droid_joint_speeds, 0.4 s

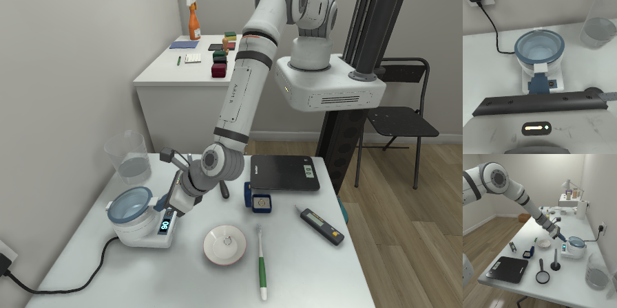R joints -57 70 69 -73 45 123, 585 526 107, 73 -11 -67, -15 -99 0, 0. Torso joints 584. Camera 419 914 568, -4 -78 -63, -100 7 -3

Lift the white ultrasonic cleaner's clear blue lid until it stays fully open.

[0.12, -0.21, -0.07, 0.20, 0.01, -0.41, 1.00, 0.000]
